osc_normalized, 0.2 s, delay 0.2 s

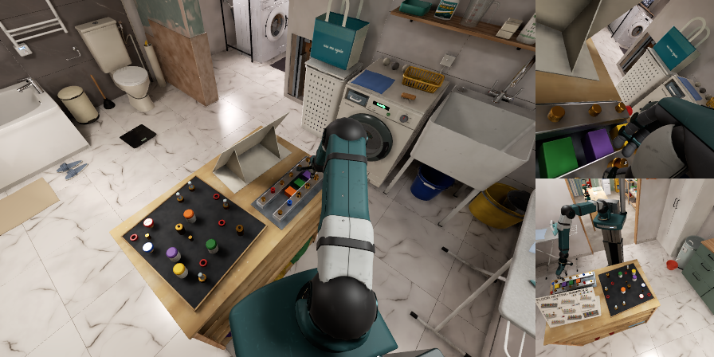R 640 -280 111, 1 0 -100, 89 -46 1, 23, tips 15 28 124, 24 66 125, 6 66 125. Base. Head -18 52. Camera 11 149 1001, 59 -19 -79, -31 -95 0

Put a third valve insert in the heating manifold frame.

[-0.050, 0.282, -0.013, -0.005, -0.001, 0.105, 0.52, 0.000, 0.000, 0.000, 0.000, 0.000, 0.000, 0.000, 0.000, 0.000, 0.000, 0.000, 0.000, 0.000, 0.000]
